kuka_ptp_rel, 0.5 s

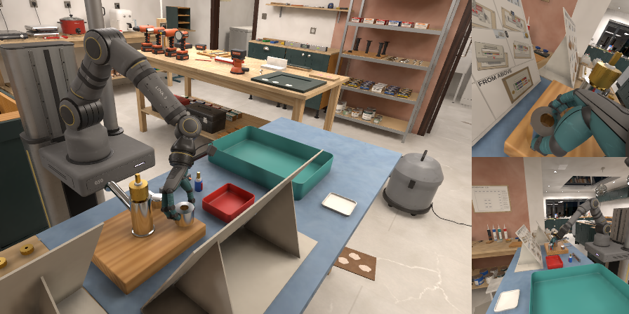R joints -9 28 3 105 -61 51 153, 547 -22 78, 44 -1 -90, -1 -100 0, 41, tips 13 12 105, 20 66 105, 6 66 105. Torso joints 548. Base. Camera 991 -430 560, -52 72 -47, 79 61 6

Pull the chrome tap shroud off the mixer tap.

PTP_REL {A1 -0.34, A2 1.16, A3 -0.31, A4 -0.02, A5 -0.70, A6 -0.57, A7 1.26}
GRIP(26.4)
